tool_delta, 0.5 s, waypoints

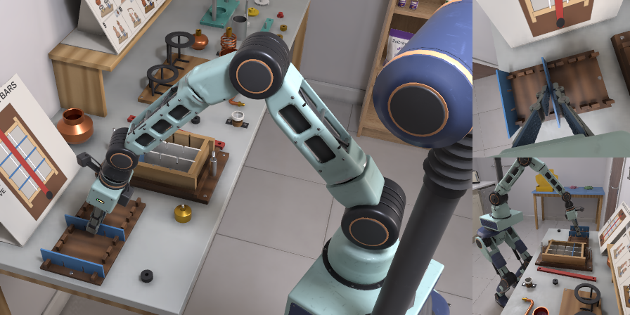R -279 1000 862, -34 94 10, 27 0 96, 11. Base. Camera 1807, 4 67 74, 100 -6 0

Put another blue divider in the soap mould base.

R500500500500500500489
